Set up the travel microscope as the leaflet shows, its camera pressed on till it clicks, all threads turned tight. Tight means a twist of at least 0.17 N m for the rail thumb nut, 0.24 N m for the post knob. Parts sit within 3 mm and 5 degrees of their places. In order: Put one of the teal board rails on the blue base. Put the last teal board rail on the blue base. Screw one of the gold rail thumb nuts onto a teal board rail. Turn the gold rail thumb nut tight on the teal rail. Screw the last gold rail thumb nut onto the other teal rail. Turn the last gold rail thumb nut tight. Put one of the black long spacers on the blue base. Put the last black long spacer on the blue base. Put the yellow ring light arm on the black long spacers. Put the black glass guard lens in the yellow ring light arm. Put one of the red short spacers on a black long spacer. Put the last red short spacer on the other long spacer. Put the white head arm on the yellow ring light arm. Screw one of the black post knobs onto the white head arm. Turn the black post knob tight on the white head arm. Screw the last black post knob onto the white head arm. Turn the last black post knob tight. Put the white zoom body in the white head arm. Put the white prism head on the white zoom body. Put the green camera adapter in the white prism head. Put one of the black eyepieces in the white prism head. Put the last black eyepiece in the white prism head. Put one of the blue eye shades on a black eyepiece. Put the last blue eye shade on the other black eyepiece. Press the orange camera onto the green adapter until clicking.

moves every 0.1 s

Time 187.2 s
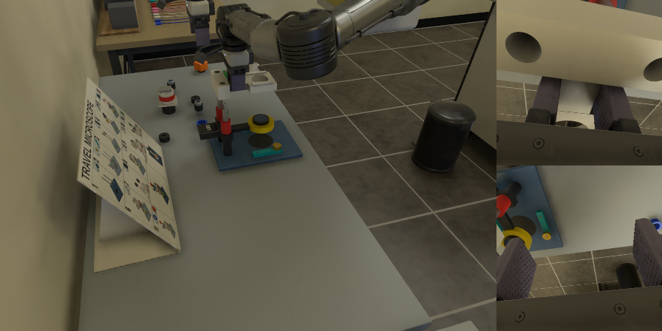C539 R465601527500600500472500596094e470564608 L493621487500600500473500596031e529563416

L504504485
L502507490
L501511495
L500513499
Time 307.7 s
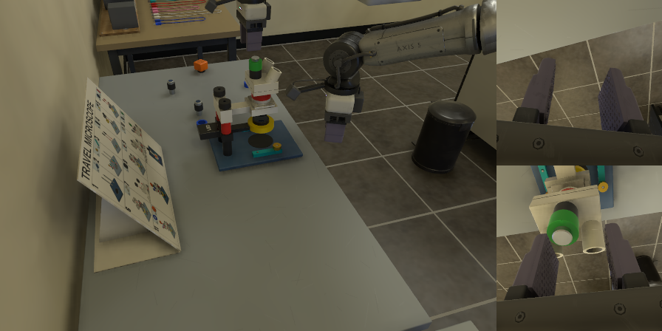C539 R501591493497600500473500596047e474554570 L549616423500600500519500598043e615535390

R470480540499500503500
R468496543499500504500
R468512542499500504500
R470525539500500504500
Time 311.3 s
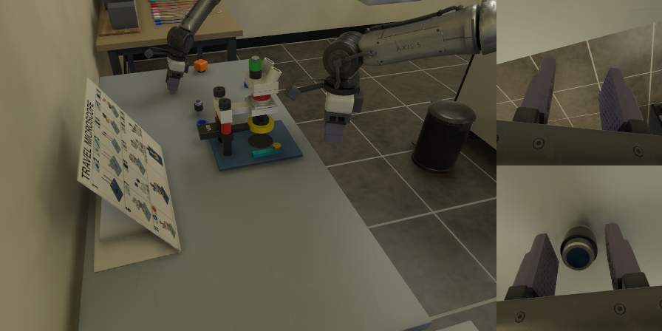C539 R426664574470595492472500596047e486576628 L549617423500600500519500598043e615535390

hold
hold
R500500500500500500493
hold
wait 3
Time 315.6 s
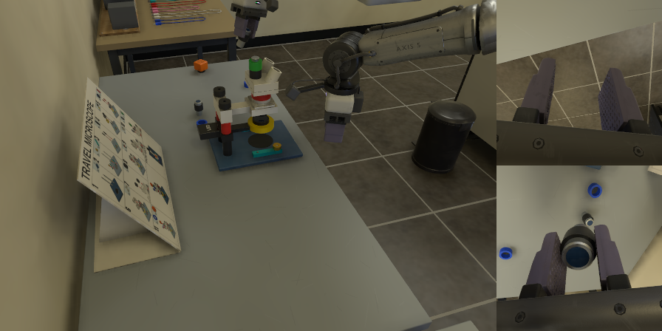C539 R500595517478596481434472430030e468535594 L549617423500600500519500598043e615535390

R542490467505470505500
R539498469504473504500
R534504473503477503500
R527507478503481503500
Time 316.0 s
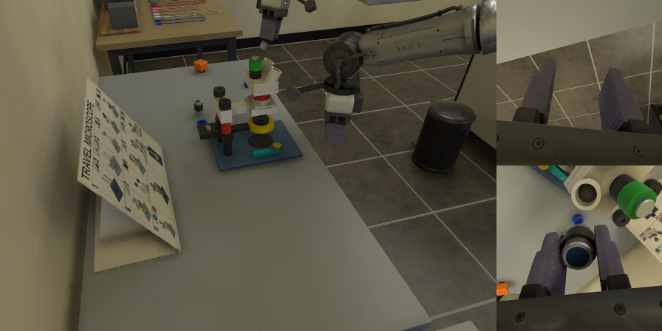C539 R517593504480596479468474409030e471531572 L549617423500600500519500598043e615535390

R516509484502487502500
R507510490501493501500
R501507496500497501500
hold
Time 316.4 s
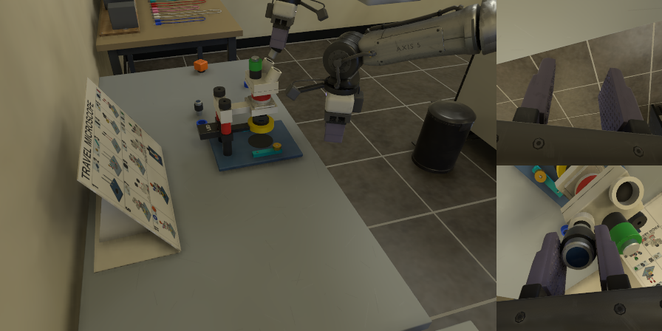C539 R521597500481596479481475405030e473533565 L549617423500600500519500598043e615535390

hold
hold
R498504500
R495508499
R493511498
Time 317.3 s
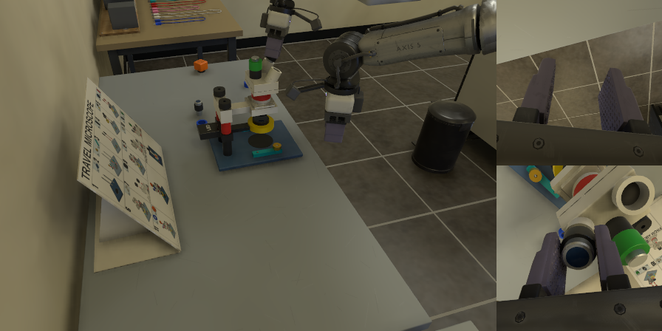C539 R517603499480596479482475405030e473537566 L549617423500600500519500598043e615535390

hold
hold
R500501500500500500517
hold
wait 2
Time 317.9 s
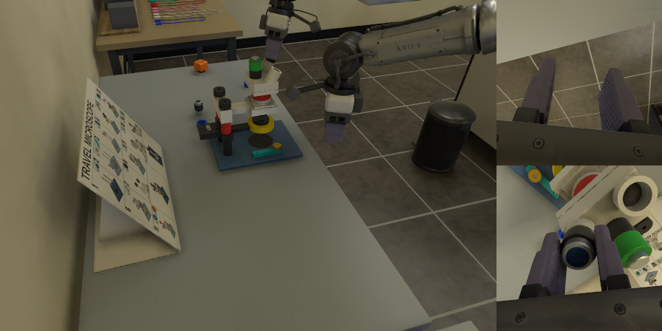C539 R517604499480596478482475405031e473537566 L549617423500600500519500598043e615535390

hold
hold
hold
hold
R500498500
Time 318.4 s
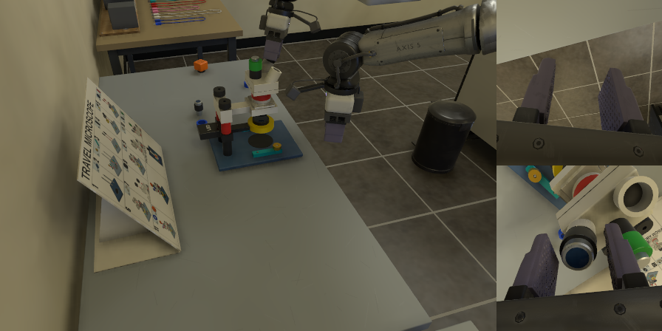C539 R517604499480596478482475405047e473537566 L549617423500600500519500598043e615535390

R502488502
R502478506
R494473513498503498500
R482475519496506495500
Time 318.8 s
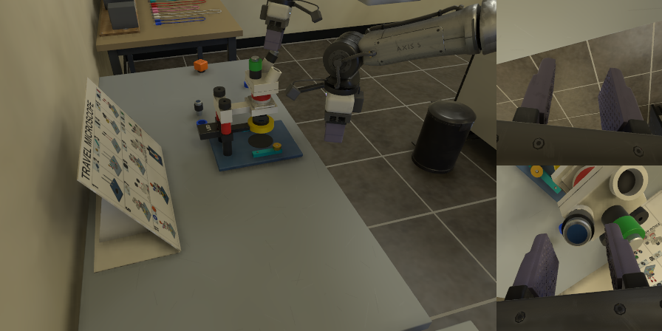C539 R518598500481596478481474405047e471532570 L549616423500600500519500598043e615535390

R470487525495509492500
R463501526494511490500
R462517525494512490500
R464527523494511490500
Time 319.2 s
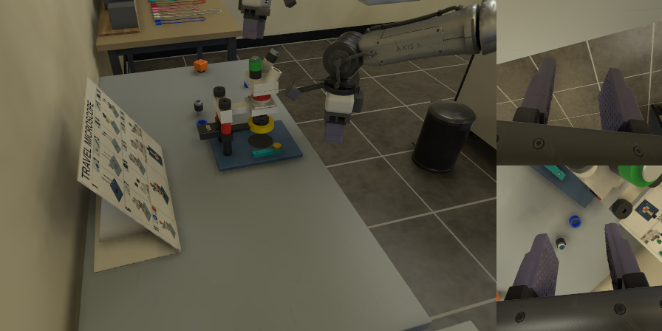C539 R503596511490595472463470412047e468535594 L549617423500600500519500598043e615535390

R467534522494511489500
R469537521494511489500e508524541
R470538520495511490500
R470537519496510490500
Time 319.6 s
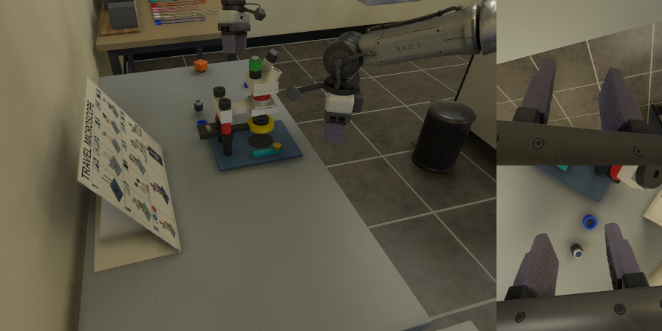C539 R489611520500594465445471422047e471545612 L549617423500600500519500598043e615536390

R470537519496510490500
R470537520496511489500
R470537520496511489500
R470537520496510489500
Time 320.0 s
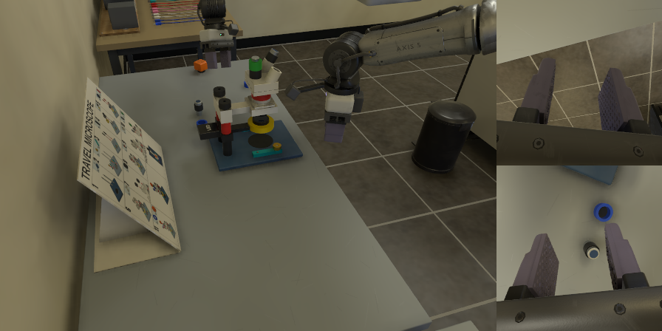C539 R478625527508591460431476432047e475554623 L549616423500600500519500598043e615535390

R470537520496510489500
R470537519497510489500
R470537520498510488500
R471536519498509488500
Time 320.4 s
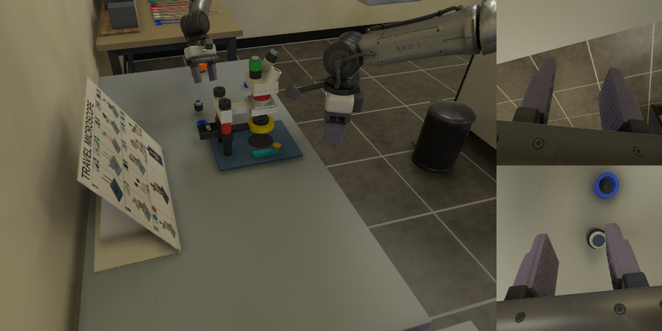C539 R464642536518587454417488445047e479563626 L549617423500600500519500598043e615535390

R474533518498508490500
R477529515498507491500
R482522511499506493500
R488515507499504495500
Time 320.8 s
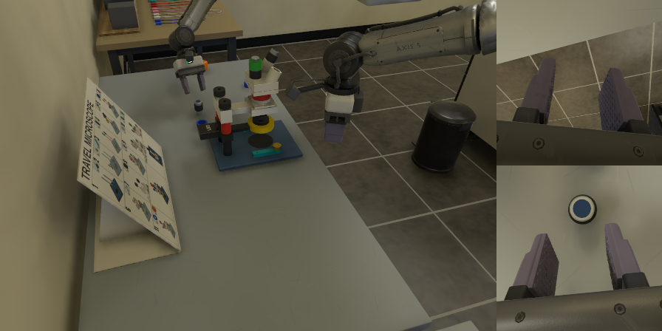C539 R455654542524583449412498453047e483573623 L549617423500600500519500598043e615536390

R494507504
hold
hold
hold
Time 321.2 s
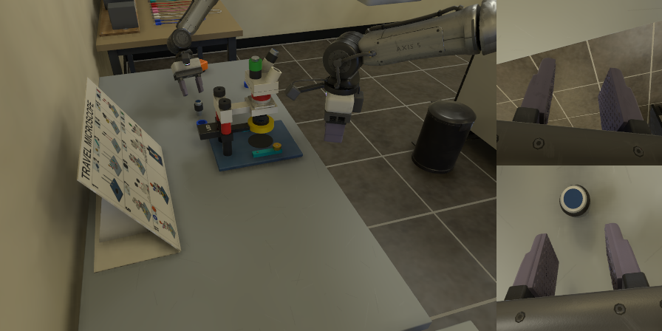C539 R452656544526582448410500455047e483575622 L549617423500600500519500598043e615536390

R502506495e498501494
R505512490500501500500e499505489
R508514484
R509513482
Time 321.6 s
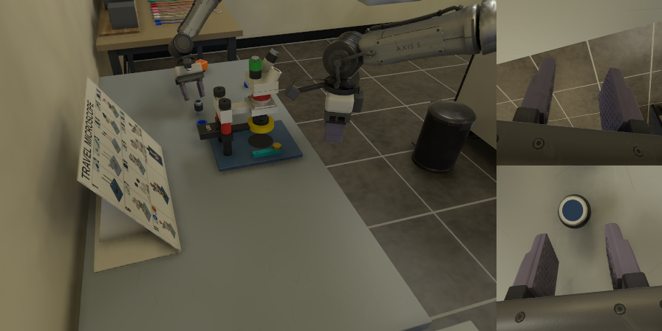C539 R454660540525582448410500456047e483577618 L549616423500600500519500598043e615535390

R508509483
R506505486
R503502493
hold
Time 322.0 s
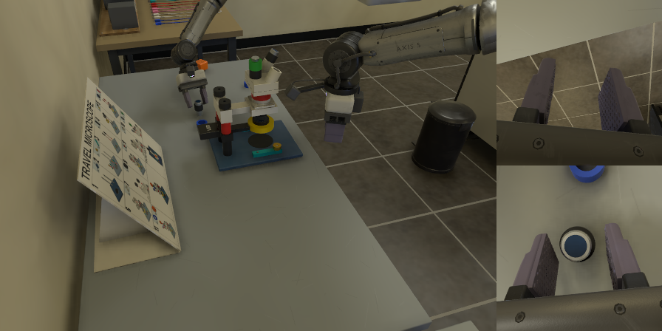C539 R457663534525582448410500456047e483579614 L549617423500600500519500598043e615535390

R500500500
R500500500
R500500500500500500493
hold
hold
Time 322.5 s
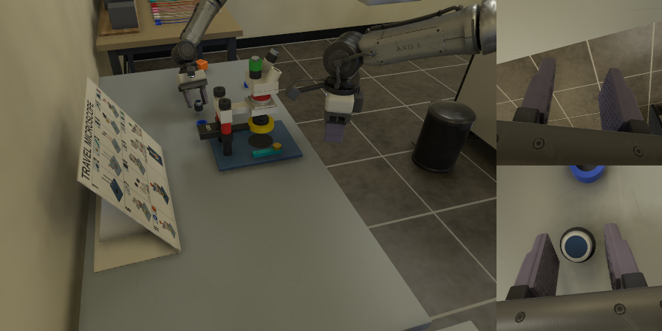C539 R457663534525582448410500456041e483579614 L549617423500600500519500598043e615535390

hold
R500500500500500500493
hold
R500500500500500500493
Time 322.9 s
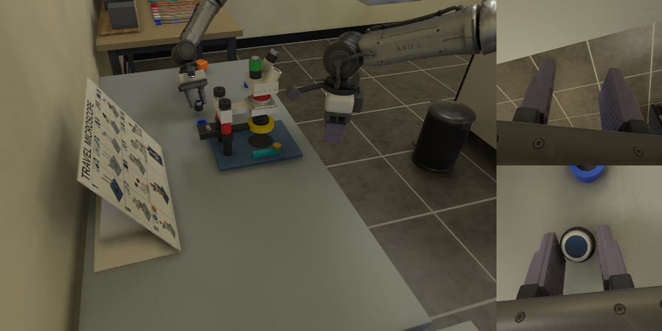C539 R457663534525582448410500456031e483579614 L549617423500600500519500598043e615535390

hold
R500500500500500500493
hold
R500500500500500500493
R500500500500500500504
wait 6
R501488499
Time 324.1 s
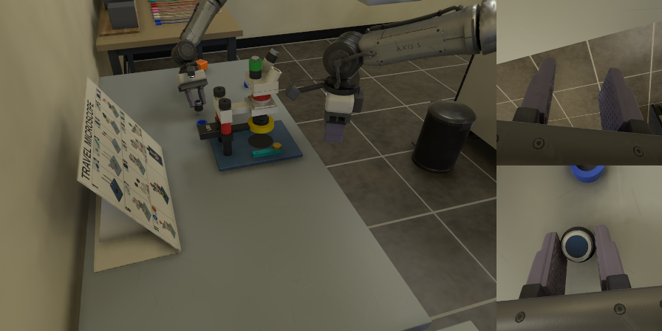C539 R457663534525582448410500456030e483579614 L549617423500600500519500598043e615535390

R504475497501498501500
R512465491501494504500e488473509
R521461484501490507500
R528459479502487509500
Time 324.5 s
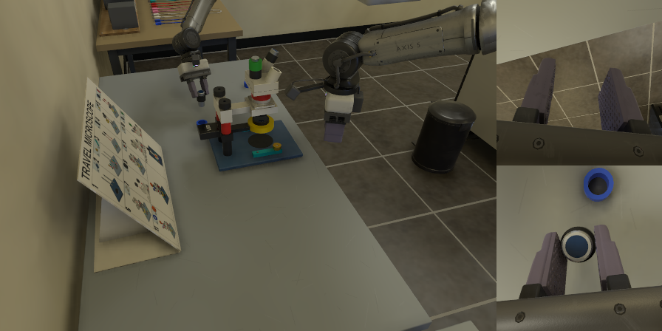C539 R460652532524583450413497451030e479570618 L549617423500600500519500598043e615535390

R530459479503487509500
R530458479503486508500
R529458479502486508500e487470487
R529459479502486508500e488471485
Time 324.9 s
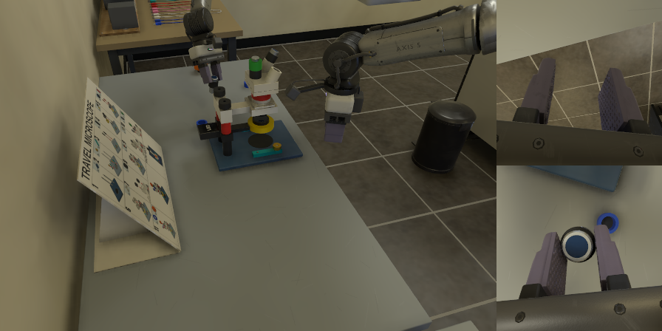C539 R474633522522589459427487433030e474557615 L549617423500600500519500598043e615535390

R529459479503486508500e489472480
R530459479503486507500e490472476
R530458478503485507500
R529459479503485506500
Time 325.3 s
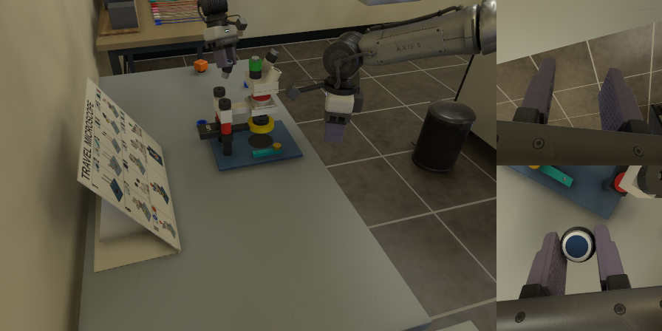C539 R487615513519592467444482419030e470545605 L549617423500600500519500598043e615535390

R529459479503486506500
R529459479503486506500
R529458479503485506500
R530459479503484506500e501468463
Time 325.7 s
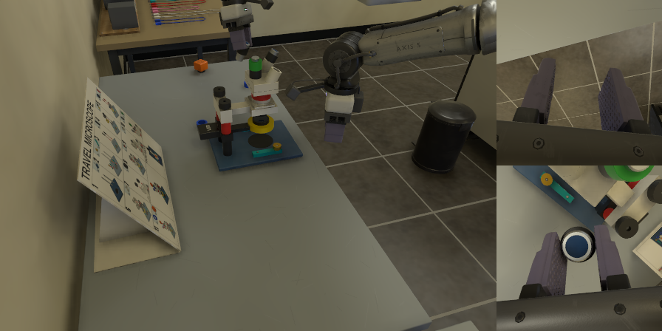C539 R499598505516595475464482409030e468533592 L549617423500600500519500598043e615535390

R531461478504484505500e503467461
R535468475504483505500
R537477472504482506500
R537498473505482505500
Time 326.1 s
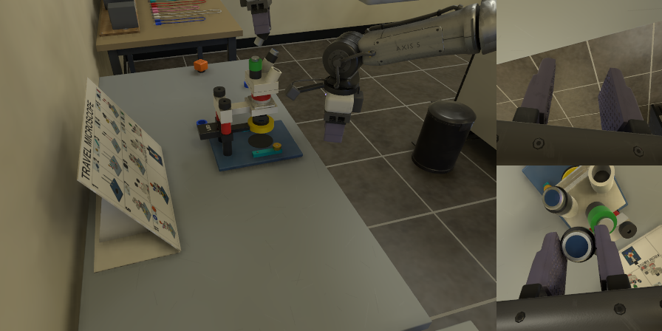C539 R513584495513598484489485402030e471522573 L549617423500600500519500598043e615535390

R534514476504484504500
R527523481503488503500
R518523485502491502500
R509520490502494501500
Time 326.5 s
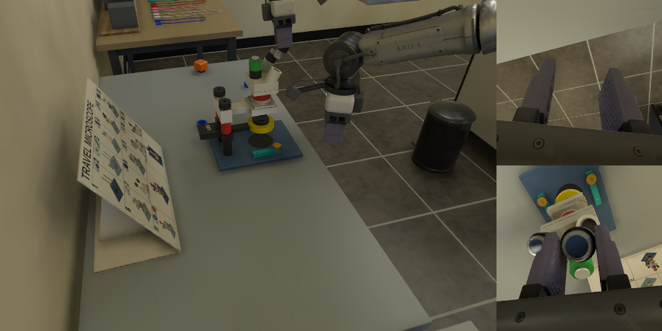C539 R525592486511599491509491401030e476526556 L549617423500600500519500598043e615535390

R503515494501497501500e504506490
R500508498e502502496
Re500500500
hold
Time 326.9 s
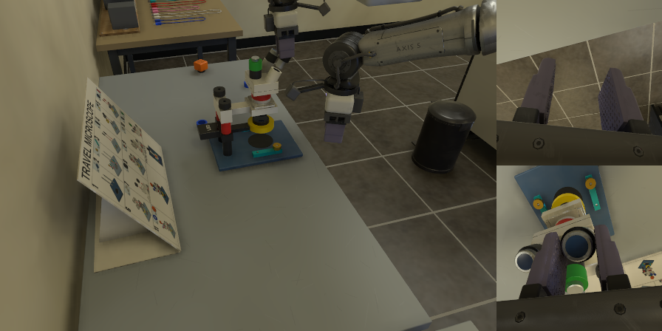C539 R526596485510599493512492401030e477528554 L549617423500600500519500598043e615536390

hold
R497504499499499500500
R495508498
R493510498
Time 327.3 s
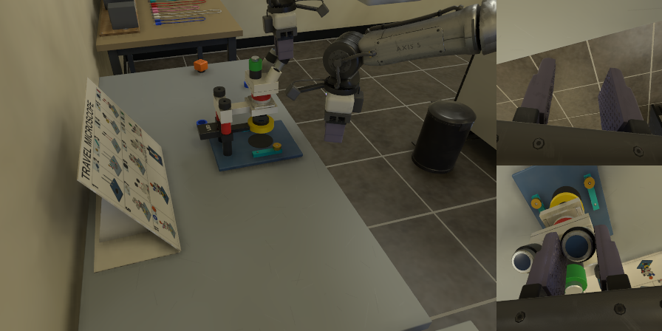C539 R525598485510599492512491401030e477529554 L549617423500600500519500598043e615535390

R493511498
R493512498
R494511499
R496506499
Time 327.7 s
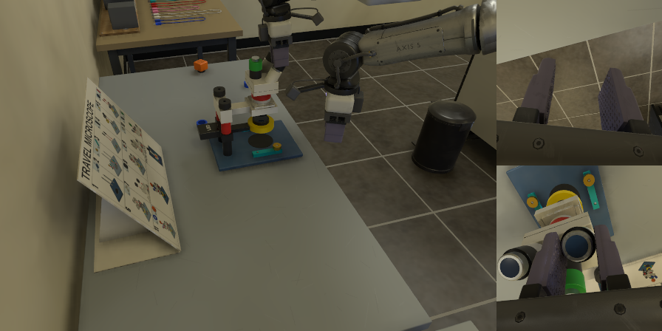C539 R522602484510599492512491401030e477532554 L549617423500600500519500598043e615535390

hold
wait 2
R500500500500500500523
hold
hold
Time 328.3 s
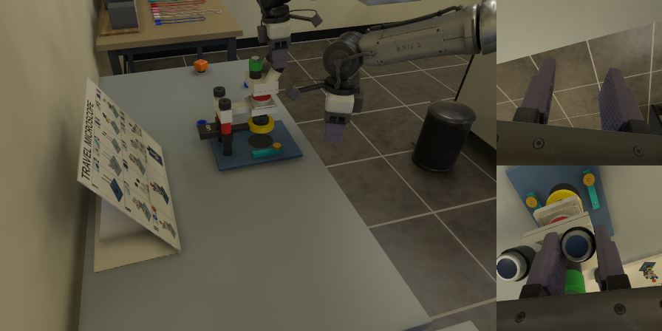C539 R522603484510599492512491401030e477532554 L549617423500600500519500598043e615535390

hold
hold
hold
hold
hold
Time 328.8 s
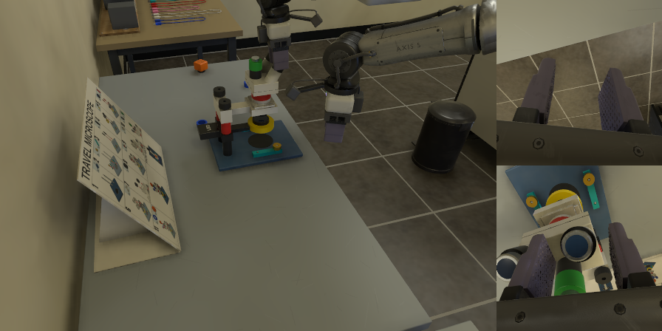C539 R522603484510599492512491401053e477532554 L549617423500600500519500598043e615535390

R499494500
R498483501
R496473508500501500500
R494469518500504500500e493475520
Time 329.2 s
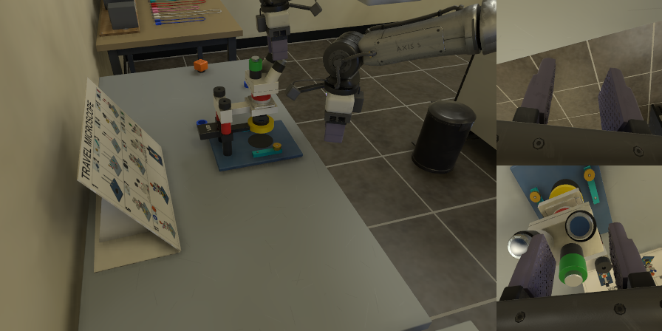C539 R521595486510599492511491401053e476528557 L549616423500600500519500598043e615535390

R492473530499508499500
R490484542499511498500
R490496549500513498500
R490507551500514498500
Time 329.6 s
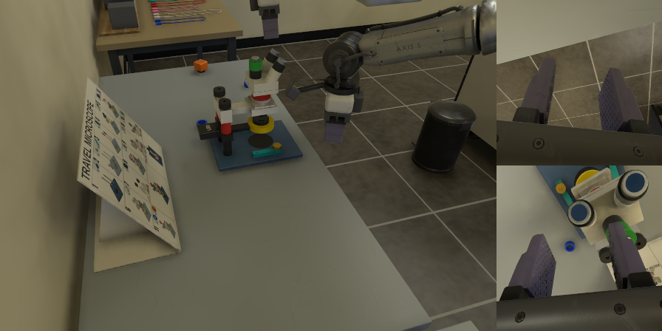C539 R516589503511599489495489401053e471522573 L549616423500600500519500598043e615536390

R491517548500514498500
R491526546500514498500e494515547
R491530543500513498500e497517544
R492533541500513497500e499521545
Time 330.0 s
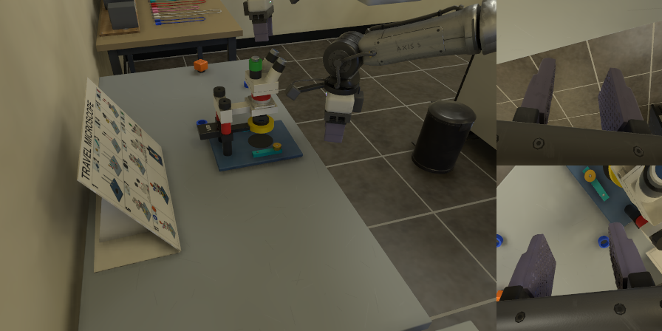C539 R512600522511598486475489404053e468527594 L549616423500600500519500598043e615535390

R492534540499513497500
R492534541499513498500
R492533541500513498500
R492534540500513497500
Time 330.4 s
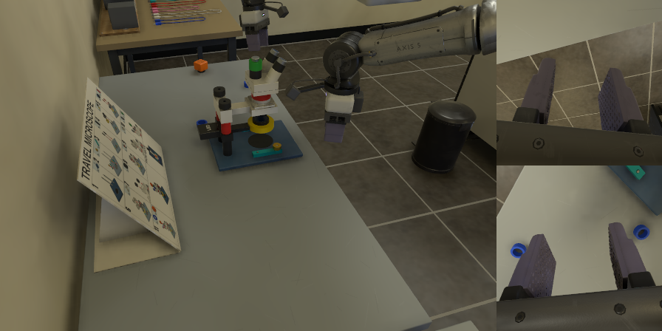C539 R509614539512598483456489411053e470538614 L549617423500600500519500598043e615536390

R492534540500513497500
R492534540500513497500
R491534540500513497500
R491534540499513497500e522512540
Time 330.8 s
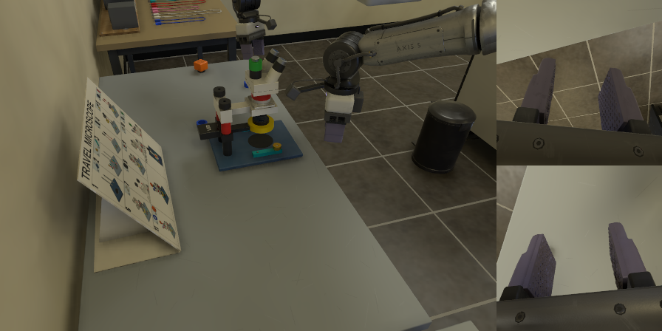C539 R505629556513597480439492421053e478546633 L549617423500600500519500598043e615536390

R492534540499513498500
R492533540500513497500e527514538
R492534540500513497500e530517537
R491534540500513497500
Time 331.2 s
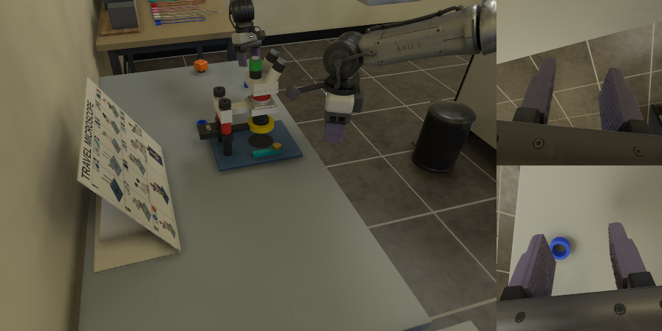C539 R502643573513596477425494434053e489552650 L549617423500600500519500598043e615535390

R492534540500513497500
R491533540500513496500
R492531538499512496500e522508519
R493528534499511497500e519509515
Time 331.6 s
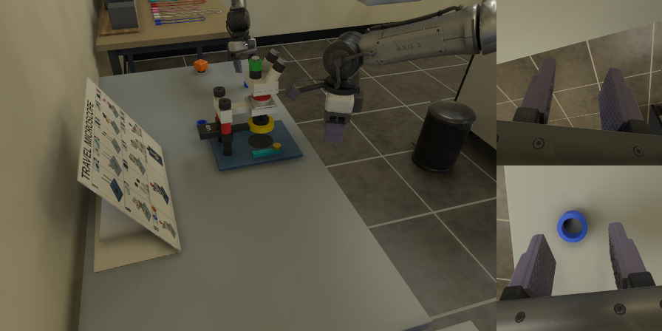C539 R498657589514595473414498448053e498555659 L549616423500600500519500598043e615535390

R495523527500509498500
R496517519500507499500
R496509512500504499500
R499504506
